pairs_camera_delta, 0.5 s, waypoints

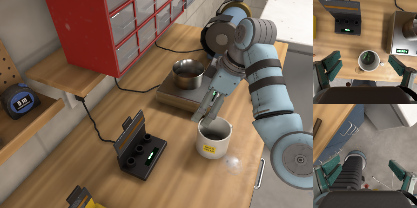R 724 -299 845, 5 72 69, 95 -25 19, 120. L 131 2 647, -26 59 77, 38 -67 64, 119. Camera 653, -5 -72 -70

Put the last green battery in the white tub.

R: position x=+0 y=+0 z=+0 | L: position x=-5 y=-2 z=-4 rotation rx=+0.2 ry=-0.3 rz=+0.1 grip=+1
